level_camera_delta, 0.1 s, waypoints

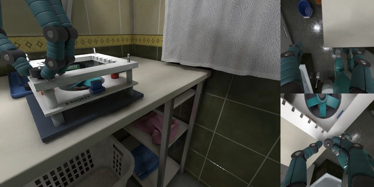R -142 43 177, 0 100 1, 100 0 -8, 25, tips 0 -22 145, 12 21 146, -12 21 147. L -394 -8 -41, 0 100 0, 76 0 64, 126, tips 0 75 145, 12 -74 147, -12 -74 147. Base. Head -40 26. Camera 895, 0 44 90, 100 0 0

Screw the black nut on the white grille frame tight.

R500500500500467500493t500503500i500497500m500496500 L500499500500500500500 B500500500 E498500
